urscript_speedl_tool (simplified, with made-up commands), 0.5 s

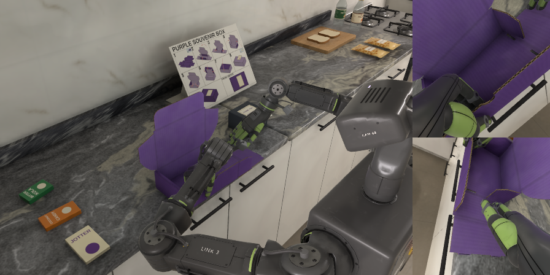R 180 804 1121, 15 99 6, -93 16 -34, 30, tips 55 104 74, 27 143 97, 4 153 102, -17 142 101, -40 121 88. L -4 820 887, 8 99 -12, 60 -14 -78, 0, tips 16 -37 124, 21 -50 125, 4 -48 125, -13 -46 121, -28 -49 109. Base. Camera 1759, 0 57 82, 100 0 0

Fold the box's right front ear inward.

right: speedl(in_tool([0.054, -0.066, -0.030, -0.23, 0.02, 0.16]), a=5)
right: rq_move(176)
right: set_thumb([0.000, 0.000, 0.000])
right: set_index([0.000, 0.000, 0.000])
right: set_middle([0.000, 0.000, 0.000])
right: set_ring([0.001, 0.000, 0.000])
right: set_little([0.000, 0.000, 0.000])
left: speedl(in_tool([-0.001, -0.001, 0.000, 0.00, 0.00, 0.00]), a=5)
left: rq_move(255)
left: set_thumb([-0.003, 0.000, -0.002])
left: set_index([0.001, 0.002, -0.002])
left: set_middle([0.000, -0.002, 0.002])
left: set_ring([0.000, 0.000, 0.000])
left: set_little([0.000, 0.000, 0.000])
set_base([0.000, 0.000, 0.000])
